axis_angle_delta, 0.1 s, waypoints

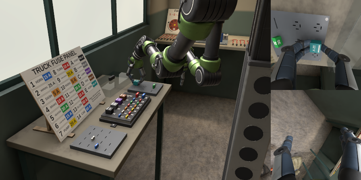R 299 -581 2, 34 -52 -78, 55 -57 61, 126, tips 0 -75 146, 12 74 147, -12 74 147. L 481 -283 41, -4 0 -100, 100 -1 -4, 22, tips 0 19 144, 12 -20 147, -12 -20 147. Base. Camera 12 938 572, 33 -85 -41, -93 -36 0

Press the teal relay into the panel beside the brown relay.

right position: -0.1 0.0 0.0; rotation: 0.52 0.57 0.64 0.7; index: 0.0 0.0 0.0; middle: 0.0 0.0 0.0
left position: -0.1 0.1 1.5; gripper: 0.8; thumb: 0.0 -2.3 -1.1; index: 0.0 2.0 -0.7; middle: 0.0 2.0 -0.7
